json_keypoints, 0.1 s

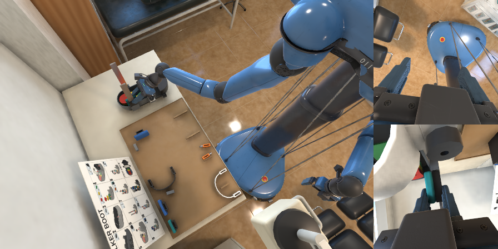R 349 -739 120, 77 -32 -56, 39 92 0, 26. L 165 216 104, 0 0 -100, 0 -100 0, 94. Base. Camera 563 -199 1121, -26 -22 -94, -63 78 -1
{"right": {"points": [257.4, -700.9, 187.3, 340.5, -760.6, 120.5, 358.2, -718.3, 120.5]}, "left": {"points": [165.5, 215.7, 224.5, 165.5, 158.7, 104.5, 165.5, 272.7, 104.5]}, "base": [0.0, 0.0, 0.000]}

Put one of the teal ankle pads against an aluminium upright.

{"right": {"points": [257.6, -701.0, 187.6, 338.0, -766.7, 120.6, 360.8, -712.4, 120.7]}, "left": {"points": [165.6, 215.7, 224.5, 165.5, 158.7, 104.5, 165.5, 272.7, 104.5]}}
